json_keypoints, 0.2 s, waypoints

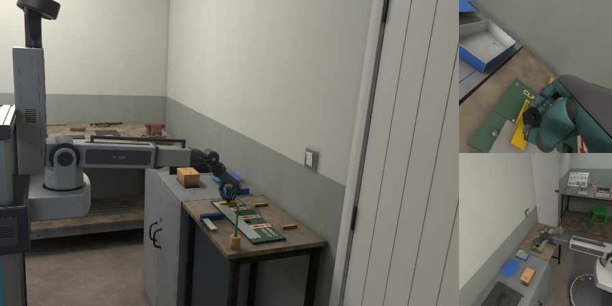R 765 17 47, -1 1 -100, 100 -3 -1, 26, tips 15 27 121, 24 67 123, 6 68 122, -8 29 66, -17 31 57. Base. Camera -11 -1730 739, 39 89 -24, 92 -38 7
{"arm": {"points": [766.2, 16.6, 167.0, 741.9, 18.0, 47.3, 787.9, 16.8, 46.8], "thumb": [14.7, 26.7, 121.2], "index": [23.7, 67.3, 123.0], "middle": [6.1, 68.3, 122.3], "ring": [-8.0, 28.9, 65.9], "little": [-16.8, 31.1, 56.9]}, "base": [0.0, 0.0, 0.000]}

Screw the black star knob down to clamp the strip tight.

{"arm": {"points": [766.1, 16.9, 167.4, 751.8, 24.4, 47.5, 779.1, 8.9, 47.4], "thumb": [17.0, 45.0, 115.2], "index": [22.1, 57.6, 120.8], "middle": [5.9, 59.6, 119.2], "ring": [-8.0, 28.6, 63.0], "little": [-16.4, 31.0, 57.8]}, "base": [0.0, -0.1, 0.000]}
